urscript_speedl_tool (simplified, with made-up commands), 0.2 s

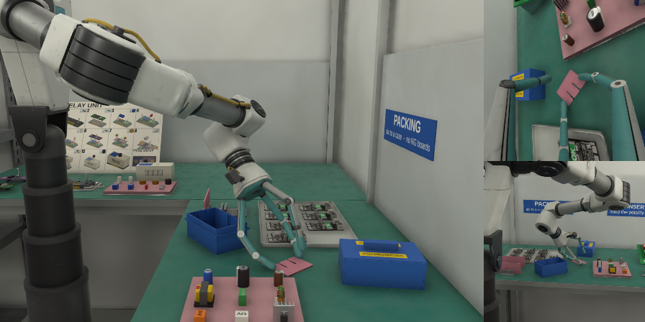R 94 336 744, 45 71 -54, -45 70 55, 67, tips 0 -37 200, 36 20 200, -37 20 200. Camera 1162, 0 20 98, 100 0 0

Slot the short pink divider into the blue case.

speedl(in_tool([-0.004, -0.039, -0.041, 0.00, 0.00, 0.00]), a=5)
rq_move(175)
set_thumb([0.000, 0.000, 0.000])
set_index([-0.009, -0.001, -0.004])
set_middle([0.012, -0.001, -0.004])
